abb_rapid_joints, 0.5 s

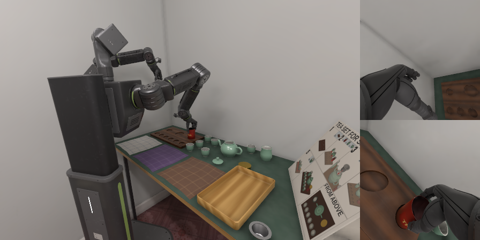R joints -66 146 27 107 45 -47 123, 541 -255 74, 0 0 -100, 92 -40 0, 50, tips 13 8 105, 20 71 105, 5 71 105, -9 36 47, -18 35 43. L joints 126 12 -99 76 91 -81 65, 569 -17 446, 0 0 -100, -100 0 0, 81, tips 13 10 103, 18 -89 104, 3 -90 105, -11 -90 102, -24 -88 86. Torso joints 695. Base. Camera -581 -550 483, 91 31 -27, 30 -95 -6
T_ROB_R: MoveAbsJ [-66.4,146.5,27.0,107.4,44.9,-47.0,122.9], vmax, fine, tool0;
T_ROB_R: g_MoveTo 49.9;
T_ROB_R: Set_thumb [12.7,8.3,104.7];
T_ROB_R: Set_index [19.7,70.8,105.4];
T_ROB_R: Set_middle [5.0,70.8,105.2];
T_ROB_R: Set_ring [-8.9,36.0,47.1];
T_ROB_R: Set_little [-18.4,34.9,42.7];
T_ROB_L: MoveAbsJ [125.8,11.6,-98.9,76.2,91.0,-80.9,64.7], vmax, fine, tool0;
T_ROB_L: g_MoveTo 80.6;
T_ROB_L: Set_thumb [12.7,10.3,103.3];
T_ROB_L: Set_index [17.7,-89.1,104.2];
T_ROB_L: Set_middle [3.4,-89.5,105.2];
T_ROB_L: Set_ring [-10.5,-90.1,102.1];
T_ROB_L: Set_little [-23.7,-87.9,85.7];
Set_torso [695.3];
Set_base [0.0,0.0,0.0];

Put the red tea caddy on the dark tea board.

T_ROB_R: MoveAbsJ [-66.4,146.5,27.0,107.2,45.1,-46.9,122.7], vmax, fine, tool0;
T_ROB_R: g_MoveTo 35.2;
T_ROB_R: Set_thumb [13.6,24.4,103.3];
T_ROB_R: Set_index [19.1,63.2,104.4];
T_ROB_R: Set_middle [5.1,62.2,103.2];
T_ROB_R: Set_ring [-9.1,36.3,47.0];
T_ROB_R: Set_little [-18.1,34.9,42.7];
T_ROB_L: MoveAbsJ [125.8,11.6,-99.0,76.3,91.0,-80.8,64.7], vmax, fine, tool0;
Set_torso [686.2];
Set_base [0.2,0.0,0.0];
